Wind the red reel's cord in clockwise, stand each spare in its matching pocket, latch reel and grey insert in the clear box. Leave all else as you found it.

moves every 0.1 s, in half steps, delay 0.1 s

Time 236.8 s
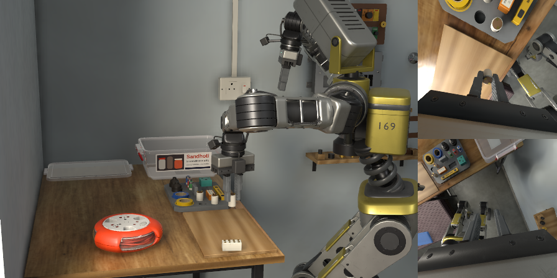C513 R564570734483599500503500600030e604540795 L520634645500600499589500547020e530560575

L430494569500444500500
L435498565501448502500
L445504553501458502500
L458512539501468502500
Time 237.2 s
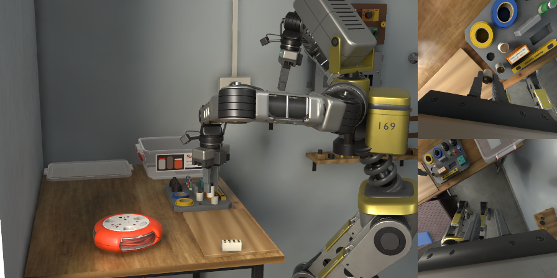C513 R564570734483599500503500600030e604540795 L505633659500600499564500577020e521558590

L475526522500480500500
L491536509
L498526501
L500510500501500502500
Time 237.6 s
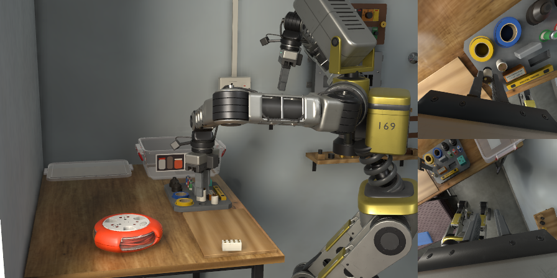C513 R564570734483599500503500600030e604540795 L501638663501600499554500584020e518561597

hold
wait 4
L500500500
L500504500
L500506500
